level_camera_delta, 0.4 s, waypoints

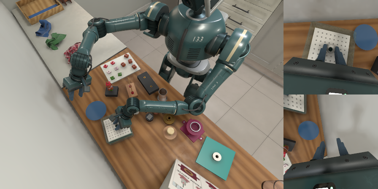R -361 603 333, -43 86 -28, -57 -50 -66, 38. L -197 792 240, -54 81 -21, -35 1 94, 26. Base. Camera 866, -6 88 48, 100 7 0

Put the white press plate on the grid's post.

R500500500501500500500 L500500500500500500516 B500500500
